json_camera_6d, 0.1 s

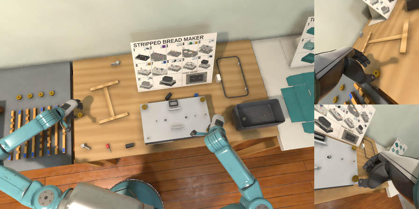R 253 102 1051, 1 32 95, 47 -84 28, 34, tips 15 22 124, 24 72 126, 6 71 125. L -417 39 1184, 0 32 95, -37 88 -29, 38, tips 15 -21 125, 24 -73 126, 6 -73 125. Base. Camera 1195, 0 -32 -95
{"right": {"position": [0.253, 0.102, 1.051], "rotation": [-0.885, -0.440, 0.155, 0.466, -0.838, 0.283], "gripper": 0.034, "thumb": [0.015, 0.022, 0.124], "index": [0.024, 0.072, 0.126], "middle": [0.006, 0.071, 0.125]}, "left": {"position": [-0.417, 0.039, 1.184], "rotation": [0.929, 0.349, -0.119, -0.369, 0.881, -0.295], "gripper": 0.038, "thumb": [0.015, -0.021, 0.125], "index": [0.024, -0.073, 0.126], "middle": [0.006, -0.073, 0.125]}, "base": [0.000, 0.000, 0.000]}

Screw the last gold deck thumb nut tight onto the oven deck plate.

{"right": {"position": [0.254, 0.102, 1.051], "rotation": [-0.885, -0.440, 0.155, 0.466, -0.838, 0.283], "gripper": 0.035, "thumb": [0.015, 0.022, 0.124], "index": [0.024, 0.072, 0.126], "middle": [0.006, 0.071, 0.125]}, "left": {"position": [-0.417, 0.048, 1.203], "rotation": [0.929, 0.350, -0.119, -0.369, 0.881, -0.296], "gripper": 0.038, "thumb": [0.016, -0.020, 0.125], "index": [0.024, -0.073, 0.126], "middle": [0.006, -0.073, 0.125]}, "base": [0.000, 0.000, 0.001]}
